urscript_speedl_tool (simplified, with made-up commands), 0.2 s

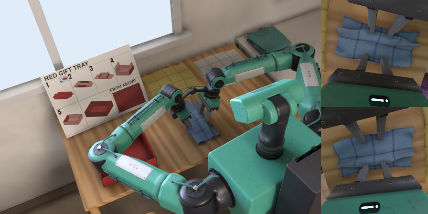R 78 1252 1120, -27 96 -12, -39 0 92, 39. L 1 1253 1091, 27 96 12, 41 0 -91, 38. Base. Camera 2040, -7 72 69, 100 9 0

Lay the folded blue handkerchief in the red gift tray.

right: speedl(in_tool([-0.001, 0.001, 0.021, 0.00, 0.00, 0.00]), a=5)
right: rq_move(172)
left: speedl(in_tool([-0.004, 0.002, 0.020, 0.00, 0.00, 0.00]), a=5)
left: rq_move(168)
set_base([0.000, 0.000, 0.00])
